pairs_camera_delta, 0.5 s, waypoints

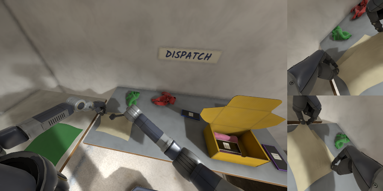R -88 158 704, 0 72 69, -20 -68 71, 0, tips 15 37 125, 17 50 125, 7 45 63, -11 43 56, -22 42 51. L -289 128 737, 0 74 67, -35 63 -70, 0, tips 15 -40 123, 16 -55 124, 6 -45 63, -10 -43 56, -22 -42 51. Base. Head 10 42. Camera 685, 0 -74 -67

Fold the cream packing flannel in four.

R: position x=+3 y=-32 z=-31 rotation rx=+2.6 ry=+1.1 rz=+0.2 thumb thumb_x=+1 thumb_y=+14 thumb_z=-4 index index_x=+2 index_y=-12 index_z=-5 middle middle_x=+0 middle_y=+0 middle_z=+0 ring ring_x=+0 ring_y=+0 ring_z=+0 little little_x=+1 little_y=-1 little_z=+0 | L: position x=+1 y=-33 z=-30 rotation rx=-0.1 ry=+0.9 rz=+0.8 thumb thumb_x=+1 thumb_y=-6 thumb_z=-2 index index_x=+0 index_y=+6 index_z=-2 middle middle_x=+0 middle_y=+0 middle_z=+1 ring ring_x=+0 ring_y=+0 ring_z=+0 little little_x=+1 little_y=+0 little_z=+1
